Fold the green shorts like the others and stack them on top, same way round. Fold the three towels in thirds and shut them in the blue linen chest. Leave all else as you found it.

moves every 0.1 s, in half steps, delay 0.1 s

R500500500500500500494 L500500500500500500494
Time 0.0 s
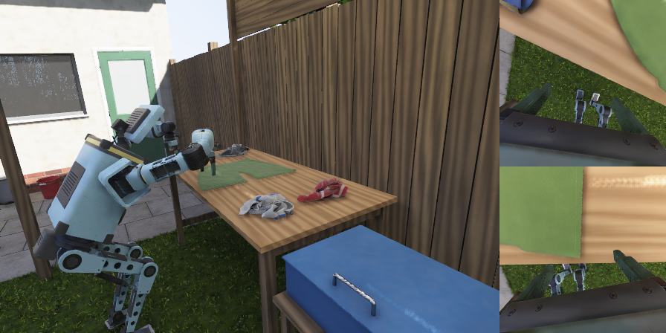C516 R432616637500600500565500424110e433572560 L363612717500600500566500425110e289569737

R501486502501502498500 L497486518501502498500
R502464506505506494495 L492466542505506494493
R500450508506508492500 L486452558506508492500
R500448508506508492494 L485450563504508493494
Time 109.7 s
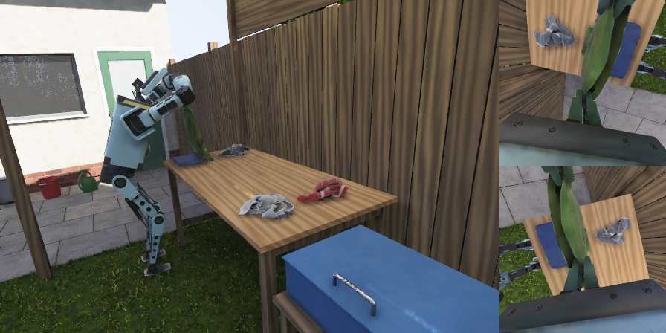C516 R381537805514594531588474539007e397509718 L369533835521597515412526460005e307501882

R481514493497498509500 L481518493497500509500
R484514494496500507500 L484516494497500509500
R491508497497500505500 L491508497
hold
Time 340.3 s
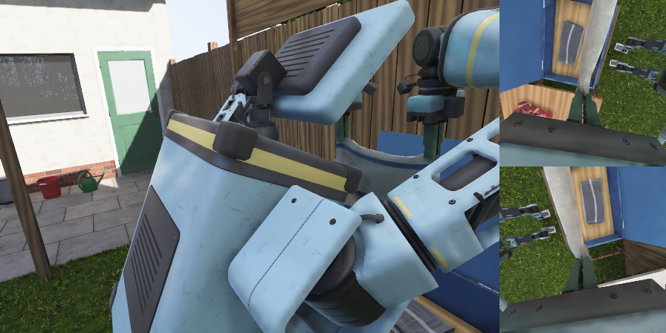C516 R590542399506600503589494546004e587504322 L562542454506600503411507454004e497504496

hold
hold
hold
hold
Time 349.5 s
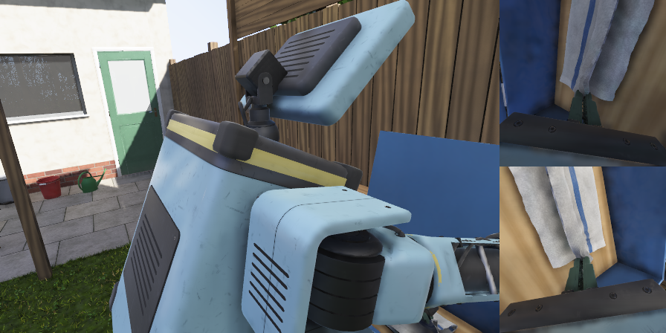C516 R611667417546586520579449535004e598571345 L586667474547586521421551466004e512572501

R478522490501500496500 L481522491501498498500e494518500
R483520491 L482520495501498496500e492518500
R486516494501500498500 L484516494e492514500
R488514495 L486516494501500498500e494514500
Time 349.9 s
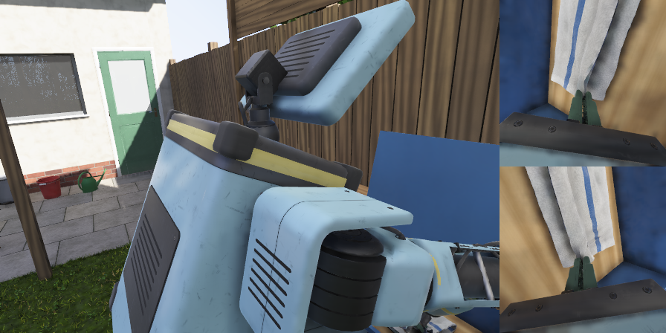C516 R607672415548585521578447535004e597575345 L581672472549585521423553465004e511576501

R488514493501500498500 L488514495e496514499
R490514495 L491512497
R493510496 L493508498501500498500
R493506498 L493508498
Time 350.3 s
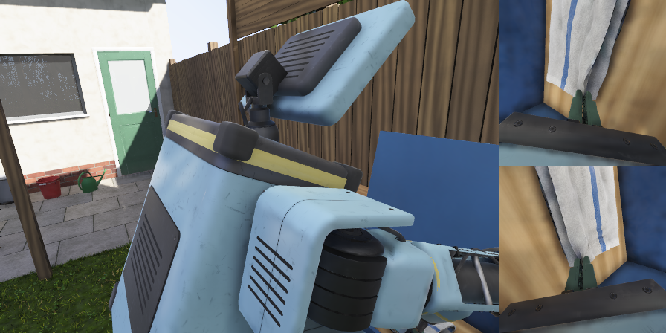C516 R604675414549584521577446534004e596578345 L579675471549584522423554466004e510578501

R496504499
hold
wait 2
R498504499501500498500 L498502499
R493506498 L495506497
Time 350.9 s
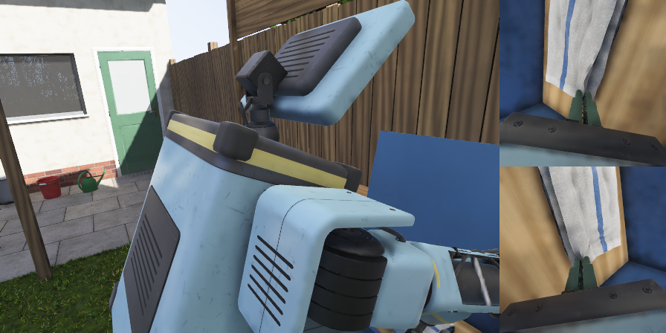C516 R604675414549584521577446534004e596579345 L578676471550584522424555466004e509580501

R493506496 L493506498
R495504497500500500510 L495504497500502500490
R498502499500500500503 L498502499
R500500500502500499495 L498500501500500500510
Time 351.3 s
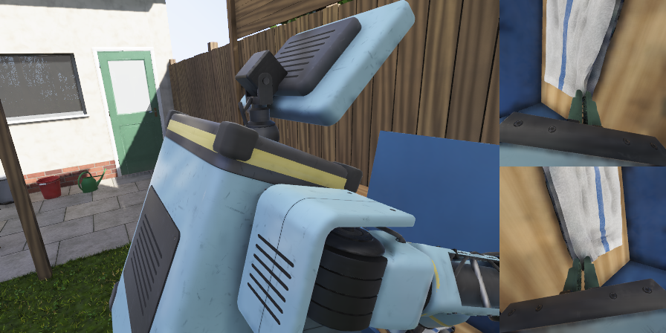C516 R602677413550584522577445534014e595580345 L577677470550584522423555466004e509580501

R500500500500500500496 L500500500500500500503
hold
R500500500500500500504
R500500500500500500506 L500500500500500500507
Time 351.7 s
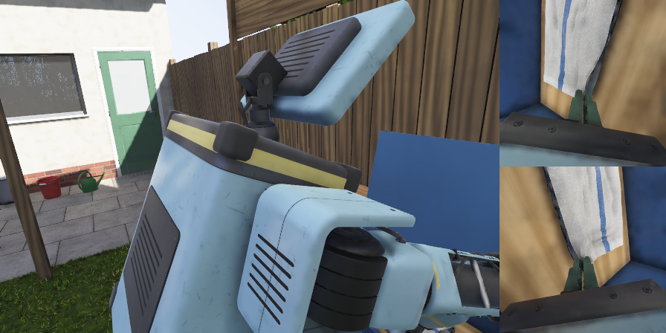C516 R602677413550584522577445534005e595581345 L577677470550584521423554466005e509580501

hold
hold
hold
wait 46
R500500500500500500504 L500500500500500500504
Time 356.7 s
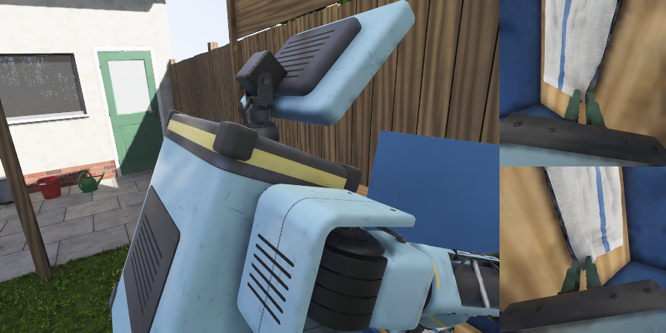C516 R602677413550584522577445534011e595581345 L577677470550584521423554466012e509580501

hold
L498500501
hold
hold
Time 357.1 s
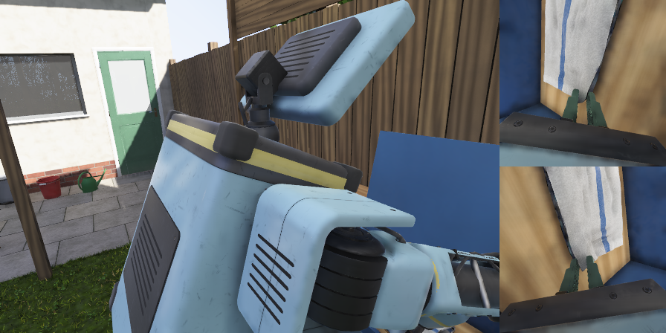C516 R602677413550584522577445534015e595581345 L577677470550584521423554466016e509580501

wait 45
R499500498500500500503 L499500498500500500503
R495496497 L497496497501500502500
R493492496 L493492496
R490486495499500502500 L489486497499500502500
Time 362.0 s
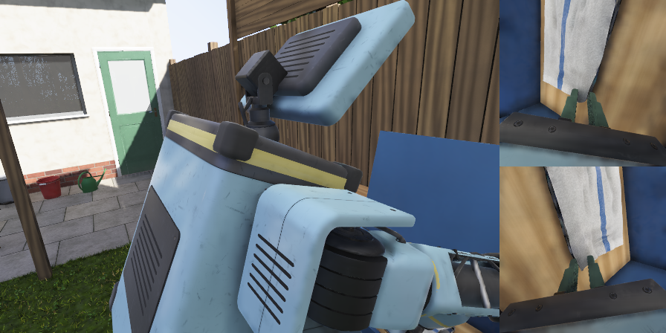C516 R601677413550584522577446534018e595580345 L576677470549584522423554466019e509580501

R488482493499500504503 L486482496499500502503
R490478495 L488478495499500502500
R491476497497500503500e506476500 L491474497499500504500
R493466498497500509500e508466500 L493466498497500509500
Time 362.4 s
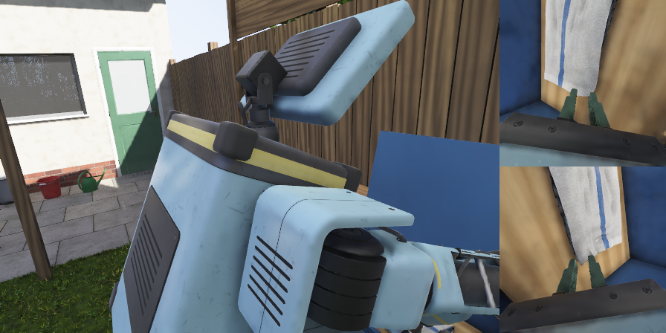C516 R599673412548585522578447534021e597578343 L574673469548585521422553466022e507578503

R494458500494500514504e513460494 L496460499494500514504
R495448497492500515500e514454492 L496450499492500515500
R497438497492500515500e513448488 L495438497492500515500
R498428499494500516500e512442484 L498428499494500516500
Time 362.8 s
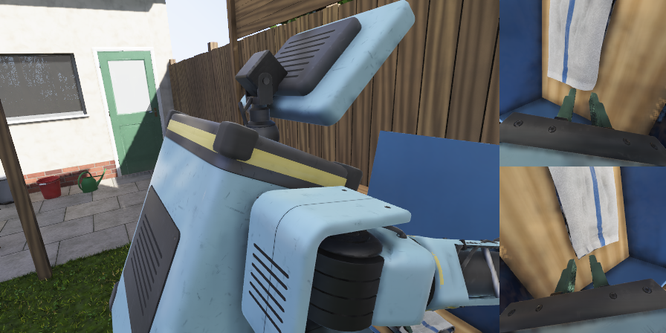C516 R598664411541590518582456536025e599569342 L573664469540590517418544464026e508569505

R495426497494502516505e510442484 L495426497494500516504
R495428497493500517500e507446488 L495426497493500517500
R496428499493500517500e504448486 L496426499493500517500
R495430497494500514500e502454487 L496430499494500514500
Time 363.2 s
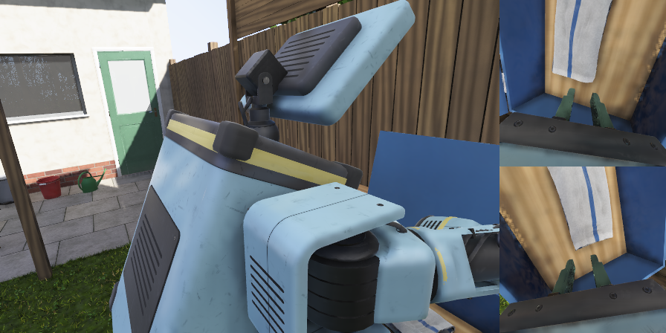C516 R597647410530595513587468538030e601557339 L572647468529595513413532462030e508556507

R495432497493500512504e501458489 L495434497494500514505
R495434497493500512500e500462487 L494434495494500514500
R493434498495500512503e500464485 L495432497495500512500
R493434496495500512500e498464488 L493432498495500512500
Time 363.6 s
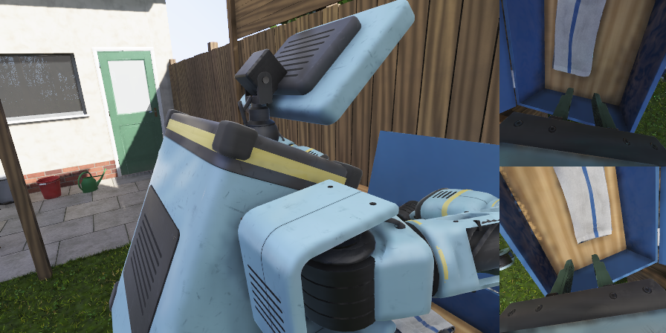C516 R596632410520598508589479539034e602547336 L571632468519598508410520461035e506546508

R493432496494500514500 L491434498493500512505
R493432496494500514500 L491432498493500512500
R493438496495500512500 L491438497495502512500e498468494
R495462497 L495462497498502509500
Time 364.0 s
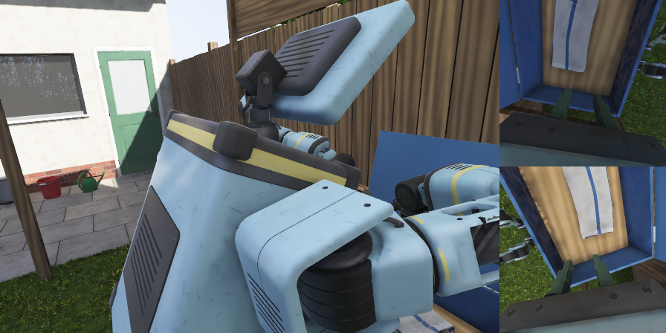C516 R595617409510599505591489540037e601540333 L569617468510599504409510460040e504539509

R498488499499500502503
hold
hold
R500500500 L500500500
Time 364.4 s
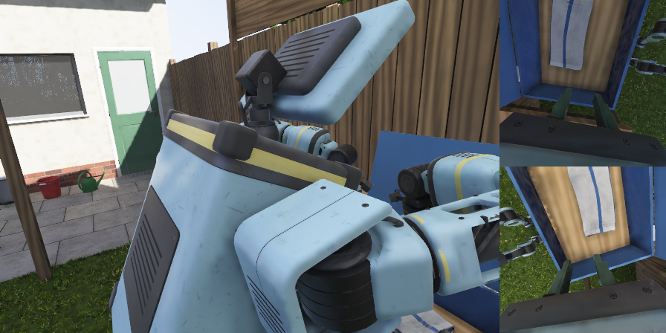C516 R594612409507600503591493540040e601538332 L569612467506600503408507461040e504536508

hold
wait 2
B500501500
B498504500
B496508500
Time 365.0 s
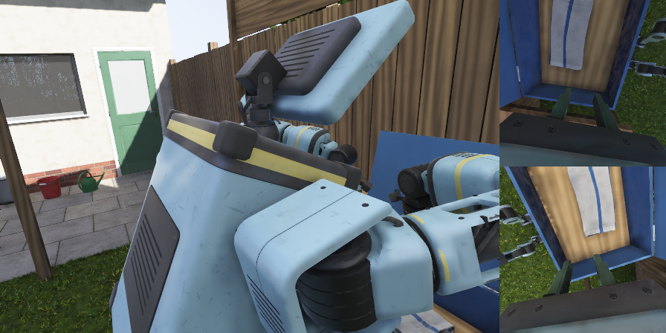C516 R594612409507600503591493540040e601538332 L568612467506600503408507460040e504536508

B495513501
B493517501
B491520501
B490523501
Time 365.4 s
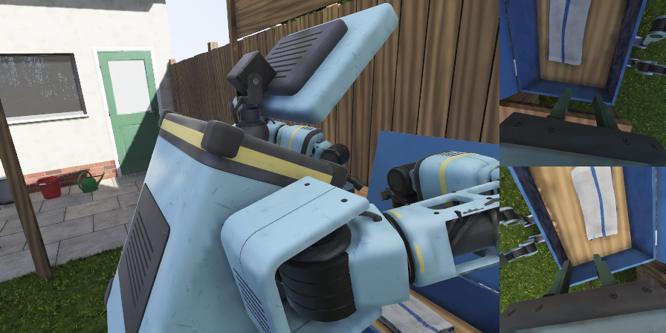C516 R588612413507600503591493540040e596538336 L563612472506600503408507460040e499536512

B489527502
B488530502
B487532501
B486534501
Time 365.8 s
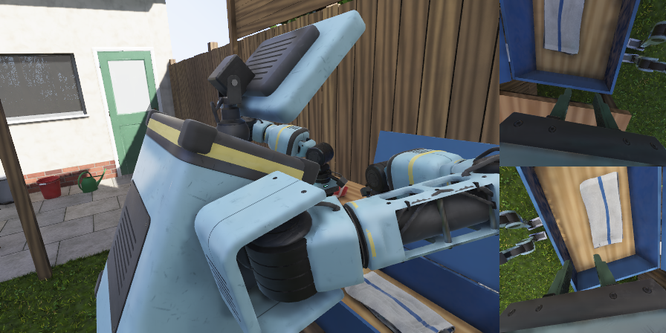C516 R578612422507600503591493541040e587538345 L552612481506600503409507460040e489536520

B485536502
B484537502
B484537502
B484537502
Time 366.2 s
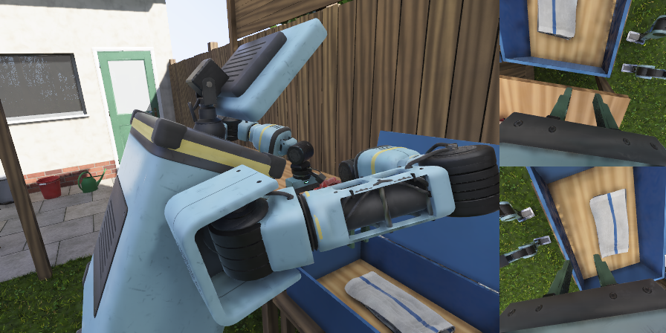C516 R564612434507600503591493541040e574538356 L538612492506600503409507459040e475536531

B485536502
B485536502
B486534502
B486532502
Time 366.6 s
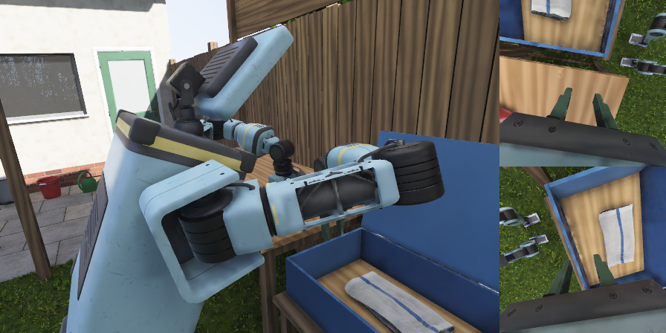C516 R551612446507600503591493542040e561538368 L524612504506600503409507459040e461536542

B487530501
B489527501
B490524501
B491521501
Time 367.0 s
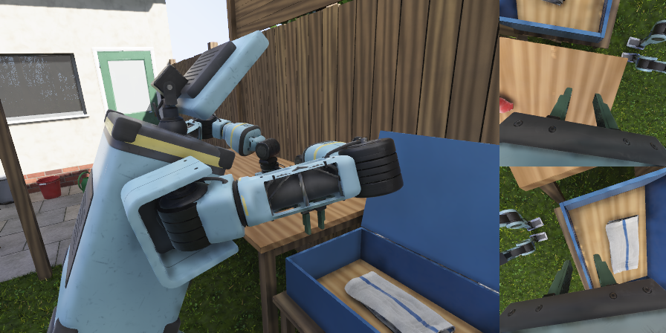C516 R539612455507600503590493542040e549538378 L513612513506600503409507458040e449536551

B493517501
B495513501
B496509501
hold
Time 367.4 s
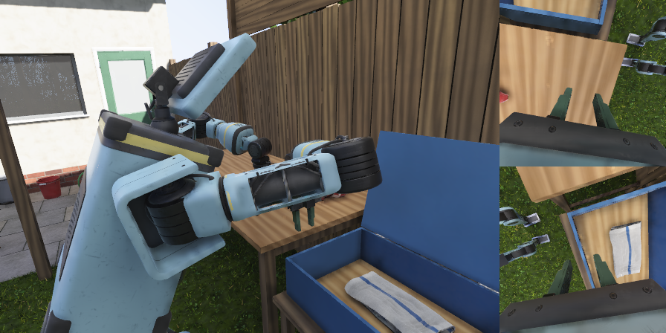C516 R533612460507600503590493543040e543538384 L507612518506600503409507458040e442536557

B500502500
B501503500
B501506500
B501509500
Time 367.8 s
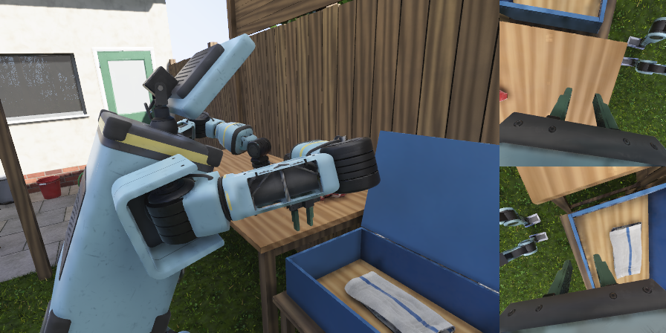C516 R533612461506600503590493543040e542538385 L506612519506600503409507458040e441536558

B501513499
B502516499
B502519500
B502522500
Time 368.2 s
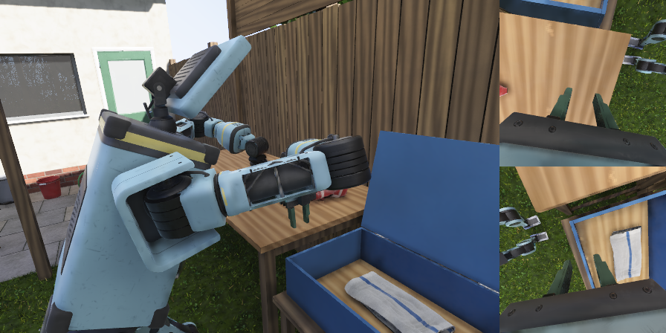C516 R531612466507600503590493542040e540538390 L504612524506600503409507458040e439536563

B503524500
B504526500
B504528500
B504531499
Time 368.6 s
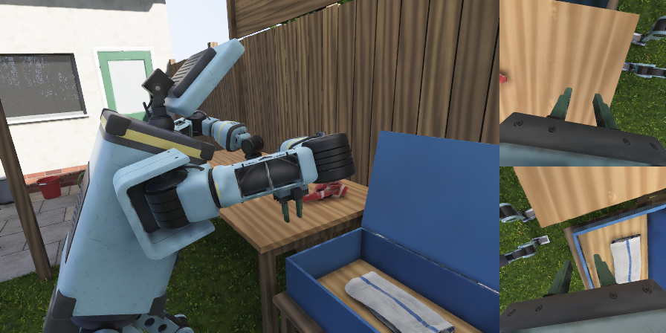C516 R527612477507600503590493542040e536538400 L500612535506600503409507458040e435536573

B504533499
B504534499
B504535500
B504537500
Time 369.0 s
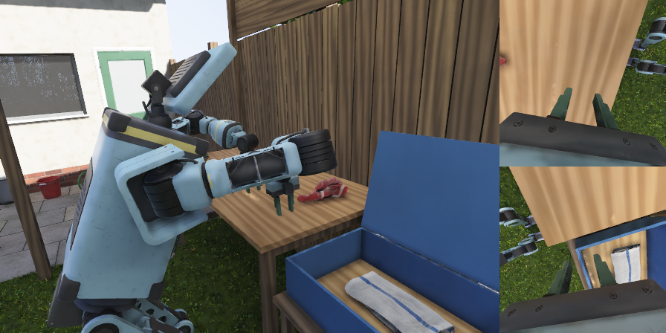C516 R521612491507600503590493542040e531538413 L495612549506600503409507458040e430536586

B505538499
B505538499
B505538500
B504538500
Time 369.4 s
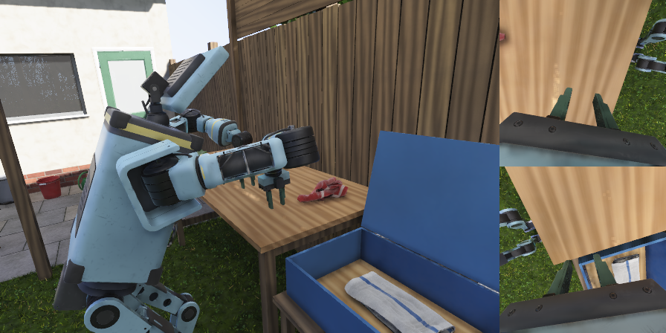C516 R515612507507600503590493542040e524538428 L489612565506600503409507459040e424536602

B504538499
B505538499
B505537500
B505536500
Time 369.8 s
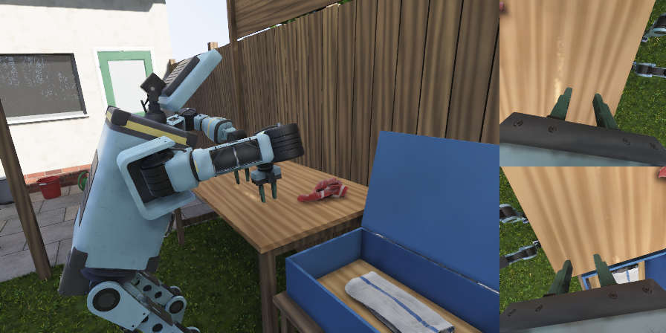C516 R509612522507600503590493542040e518538444 L482612580506600503409507459040e418536618

B504535499
B504533499
B504531500
B504529500
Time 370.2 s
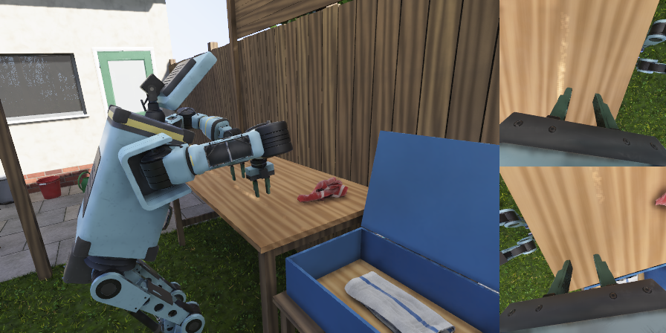C516 R503612536507600503591493542040e512538458 L477612594506600503409507459040e413536632

B503527499
B503525499
B503522500
B502519500
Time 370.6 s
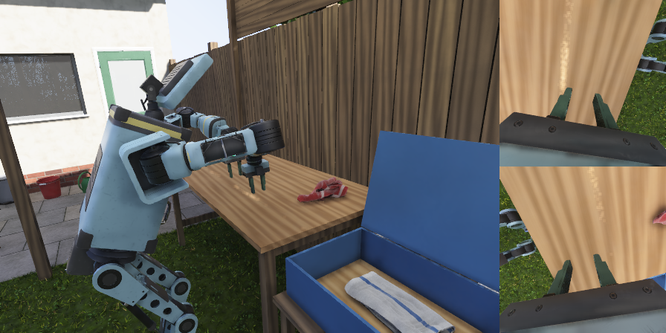C516 R499612547507600503591493542040e508538470 L473612605506600503409507459040e408536644

B502517500
B502514500
B501511500
B501507500
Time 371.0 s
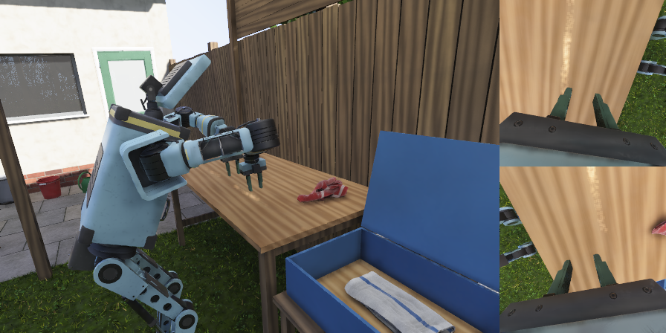C516 R497612554507600503591493542040e505538477 L470612612506600503409507459040e406536651

B501504500
hold
hold
hold
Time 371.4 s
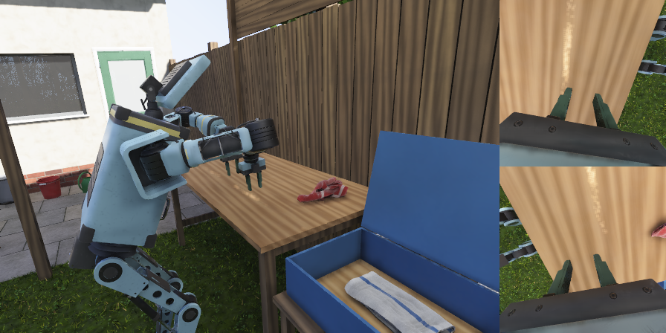C516 R496612555507600503591493542040e504538479 L470612613506600503409507459040e405536653

B502500499
B512501496
B526501491
B540501485
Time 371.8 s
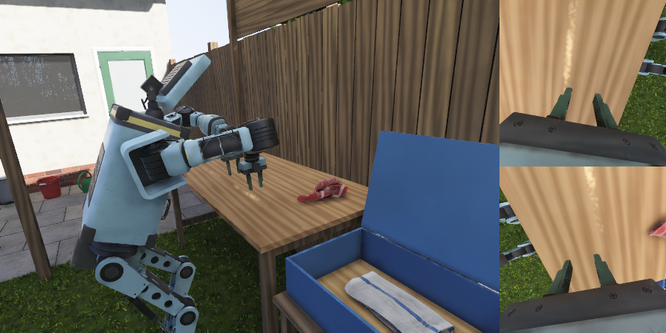C516 R498611555507600503591492541040e506538479 L473611614506600503409507460040e407536654

B550501481
B556501479
B557500479
B553500481
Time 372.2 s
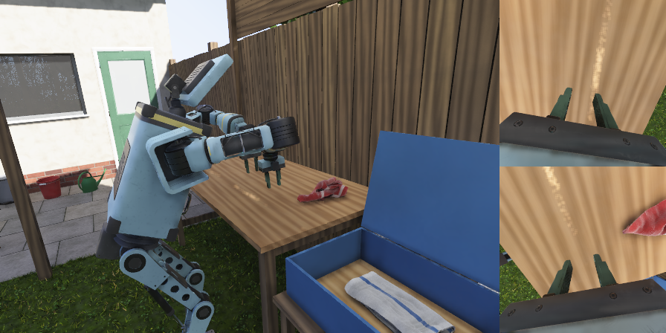C516 R521612559507600503593493535040e522538482 L499612619506600503406507465040e432536662

B545501484
B533501487
B519500492
hold
